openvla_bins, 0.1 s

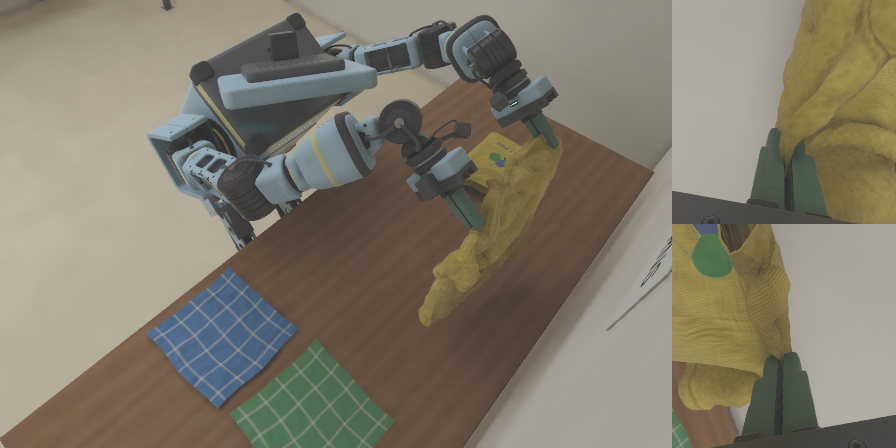R 232 -5 828, 60 79 11, 43 -21 -88, 2. L 419 -158 961, 59 80 12, -45 20 87, 3. Base. Camera 1903, 4 -61 -79

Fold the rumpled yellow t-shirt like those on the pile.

135 140 123 128 128 128 8 136 139 124 126 128 128 0 128 128 128
